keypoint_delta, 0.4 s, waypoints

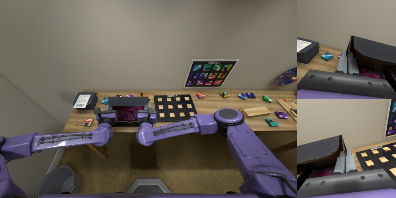R -4 535 412, 4 14 99, 100 4 -5, 6. L -220 535 410, -7 14 99, 100 -4 8, 6. Base. Head 0 50. Camera 682, 0 77 64, 100 0 0

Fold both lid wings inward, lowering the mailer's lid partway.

R496563482509436501500438501 L504562482493439501502440502 B500500500
